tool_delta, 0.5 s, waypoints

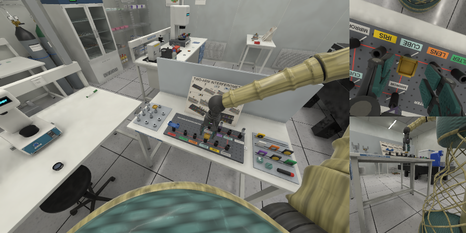R 206 589 443, 0 100 0, -92 0 40, 58. Base. Camera 1558, 0 71 71, 100 0 0

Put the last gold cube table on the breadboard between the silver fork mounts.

R479579465500500500504 B500500500
